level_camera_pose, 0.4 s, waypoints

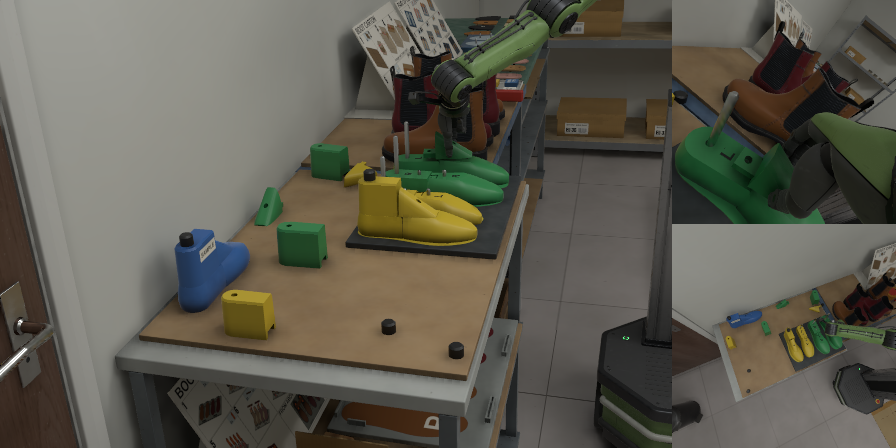R 217 641 1825, 2 100 9, 17 -9 98, 33, tips 14 23 124, 23 71 125, 6 70 125, -10 43 56. Base. Camera 746, -3 41 91, 100 7 0
R554660706502600509517491598033t500500500i500500500m500500500r500500500 B500500500

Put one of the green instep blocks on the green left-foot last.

R554660705501600507521493598018t505545480i498476492m499476490
